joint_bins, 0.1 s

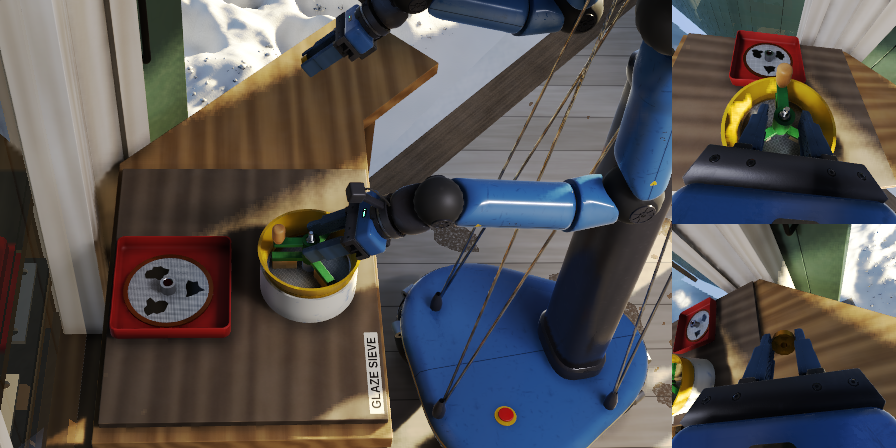R joints 1 -22 131 -2 -59 -160, 460 -231 165, 76 -5 -65, -25 -94 -23, 31. L joints -2 -11 113 19 -51 157, 533 143 129, 76 -28 -59, -34 -94 0, 43. Torso joints 769. Camera 831 1218 1507, -19 -61 -77, -97 23 6

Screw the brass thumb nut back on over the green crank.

115 137 127 124 111 129 0 134 125 141 130 118 127 117 128
